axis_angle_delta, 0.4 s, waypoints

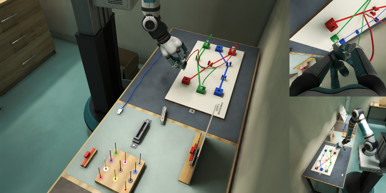R 455 -240 915, 64 -1 -77, 77 -9 64, 20, tips 0 29 98, 15 -2 146, 6 -11 116, -5 -12 115, -11 -1 143. Base. Camera 511 -1080 1582, -19 65 -73, 96 28 -1

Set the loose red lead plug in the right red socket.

position: 1.6 1.4 -4.7; rotation: 0.53 -0.69 -0.49 9.7; gripper: 2.5; thumb: 0.0 0.0 0.2; index: -1.7 0.2 -1.0; middle: -1.5 -0.3 -1.6; ring: 1.5 -0.2 -1.7; little: 1.6 0.1 -1.0
base: 0.0 0.0 0.0
